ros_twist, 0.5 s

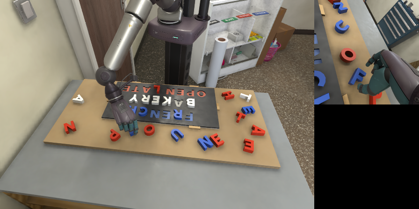R 677 144 60, 0 0 -100, 42 91 0, 35, tips 15 12 124, 15 81 126, 7 43 74, -10 40 66, -21 39 60. Base. Camera 1029 491 682, -60 -36 -71, -50 86 -2

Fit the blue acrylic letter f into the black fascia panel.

twist: {linear: {x: 0.001, y: 0.000, z: -0.029}, angular: {x: 0.00, y: 0.00, z: 0.00}}
gripper: {position: 0.023}
thumb: {thumb_x: 0.000, thumb_y: 0.010, thumb_z: 0.000}
index: {index_x: 0.000, index_y: -0.016, index_z: 0.000}
middle: {middle_x: 0.000, middle_y: 0.000, middle_z: 0.000}
ring: {ring_x: 0.000, ring_y: 0.000, ring_z: 0.000}
little: {little_x: 0.000, little_y: 0.000, little_z: 0.000}
cmd_vel: {linear: {x: 0.000, y: 0.000}, angular: {z: 0.000}}
